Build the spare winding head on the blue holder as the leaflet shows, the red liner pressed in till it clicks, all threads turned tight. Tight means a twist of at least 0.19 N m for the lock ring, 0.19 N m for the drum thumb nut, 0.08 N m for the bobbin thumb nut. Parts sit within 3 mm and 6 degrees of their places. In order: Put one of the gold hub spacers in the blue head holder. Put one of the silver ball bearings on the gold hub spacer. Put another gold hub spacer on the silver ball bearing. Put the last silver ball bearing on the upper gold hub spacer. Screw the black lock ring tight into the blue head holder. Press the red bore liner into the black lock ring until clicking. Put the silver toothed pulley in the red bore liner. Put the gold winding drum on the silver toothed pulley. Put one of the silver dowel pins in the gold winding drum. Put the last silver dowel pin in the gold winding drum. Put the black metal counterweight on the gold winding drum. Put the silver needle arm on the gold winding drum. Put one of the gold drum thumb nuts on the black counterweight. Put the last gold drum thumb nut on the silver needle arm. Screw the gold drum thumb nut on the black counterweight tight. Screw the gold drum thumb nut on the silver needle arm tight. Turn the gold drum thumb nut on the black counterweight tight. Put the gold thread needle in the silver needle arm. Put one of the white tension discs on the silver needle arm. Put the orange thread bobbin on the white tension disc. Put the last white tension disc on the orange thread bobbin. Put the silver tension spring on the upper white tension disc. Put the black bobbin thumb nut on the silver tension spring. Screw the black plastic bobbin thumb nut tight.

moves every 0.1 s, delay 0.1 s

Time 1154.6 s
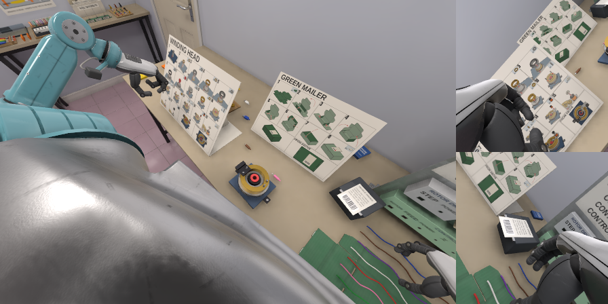C558 R611617236500600500549500587057t515510624i524582625m507583625e608536149 L438583360500600500414500450007t518469606i518437608m506456574e388562292 E539558

hold
R500498500 L500498500
R500492500e499493499 L500492500e504501502
R500483500e499485499 L500483500e508499504
R500476500e499479499 L500477500e508493505
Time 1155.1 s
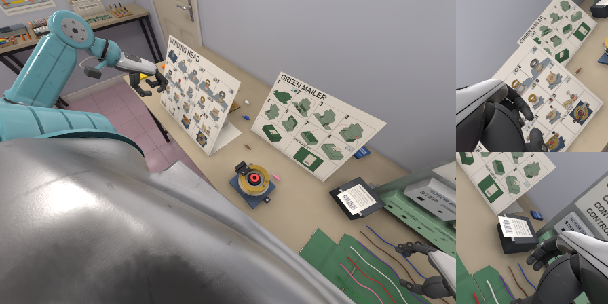C558 R612616236500600500549500587057t515510624i524582625m507583625e608535149 L439583361500600500414500450007t518469606i518437608m506456574e389564293 E539558

R500473500e498477498 L500473500e507489506
R500475500e498478498 L500474500e506487505
R500476500e499479498 L500476500e505485504
R500478500e499480499 L500479500e504485503
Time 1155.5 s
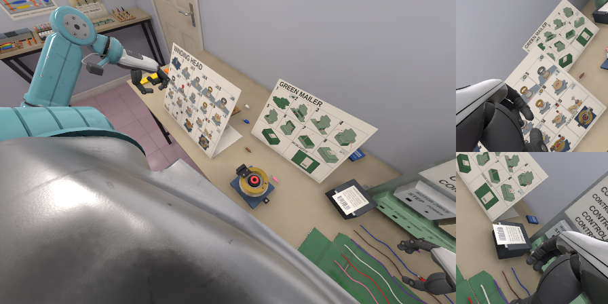C558 R613615238500600500549500587057t515510624i524582625m507583625e609536150 L440582362500600500414500450007t518469606i518437608m506456574e393568297 E539558

R500479500e499481499 L500479500e504485503
R500482500e499483500 L500481500e505487502
R500487500e500486501 L501486501e506489500
Re500494500 Le505495500
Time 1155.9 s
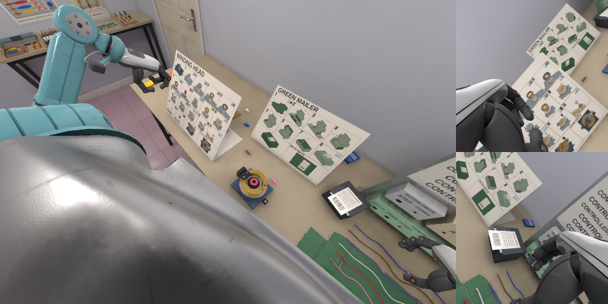C558 R614615239500600500549500587057t515510624i524582625m507583625e610537151 L441582363500600500414500450007t518469606i518437608m506456574e396571299 E539558

hold
hold
L500499500
hold
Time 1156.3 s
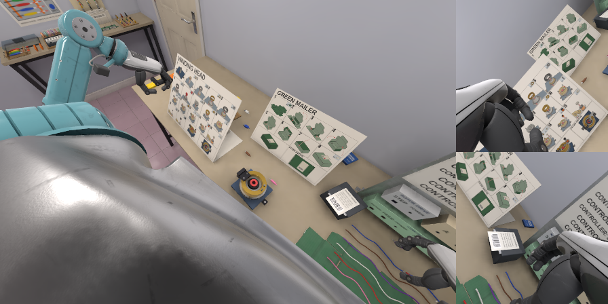C558 R614617239500600500549500587057t515510624i524582625m507583625e610539151 L441583364500600500414500450007t518469606i518437608m506456574e397573299 E539558

hold
B499502499
B498506496
B497511493
B496516489
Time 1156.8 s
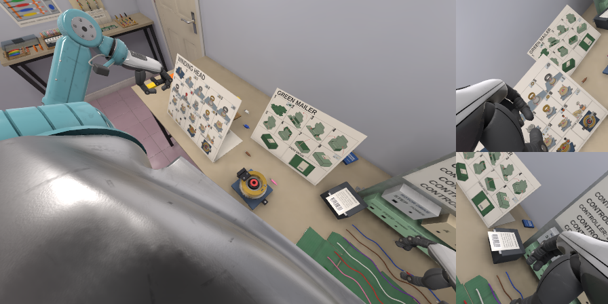C558 R614617239500600500549500587057t515510624i524582625m507583625e608539151 L441583364500600500414500450007t518469606i518437608m506456574e396573300 E539558

B494521486
B493527482
B491532479
B490536475
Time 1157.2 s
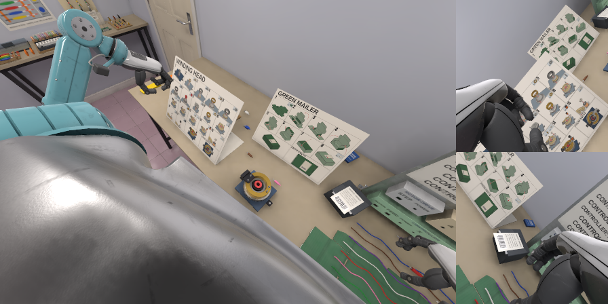C558 R614617239500600500549500587057t515510624i524582625m507583625e607539151 L441583364500600500414500450007t518469606i518437608m506456574e395573301 E539558

B489540472
B488545470
B487550467
B487553464
